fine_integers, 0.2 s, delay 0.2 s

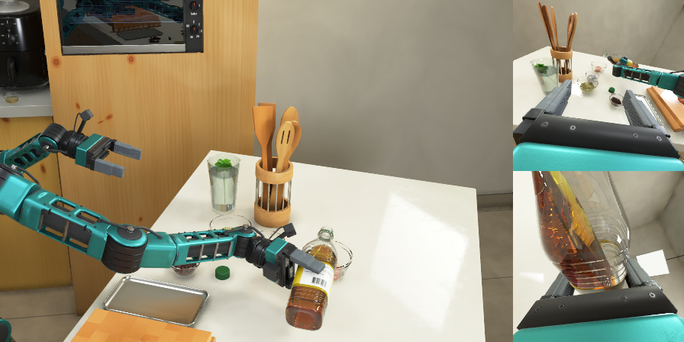R 391 -826 1001, -3 -100 -7, -18 -6 98, 77. L 394 -261 1113, 34 -93 -17, -94 -34 0, 94. Camera -664 -1375 1877, 73 50 -46, 58 -82 3
39150,-82632,100077,16309,-1703,1150,7683,39386,-26147,111268,16121,-11269,13499,9400

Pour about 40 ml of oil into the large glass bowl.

39116,-82562,100303,16262,-1678,1129,6736,39352,-26092,111342,16111,-11263,13507,9400
